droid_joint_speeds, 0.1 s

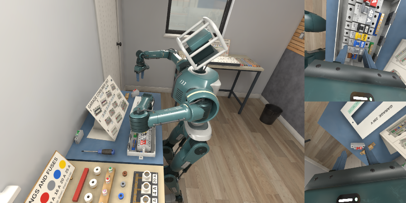R joints 89 79 -83 112 -88 96 -116, 390 -385 196, 0 0 -100, 52 85 0, 54. L joints 89 24 -106 121 -98 86 8, 317 82 84, 1 17 -98, 100 -1 0, 44. Torso joints 448. Base. Camera 310 861 847, -3 -81 -58, -100 -1 6

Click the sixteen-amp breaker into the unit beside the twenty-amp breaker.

[0.00, 0.00, 0.00, 0.00, 0.00, 0.00, 0.00, 0.51, -0.02, -0.01, -0.01, -0.02, -0.02, -0.01, 0.00, 0.69, 0.000, 0.000, 0.000, 0.00]
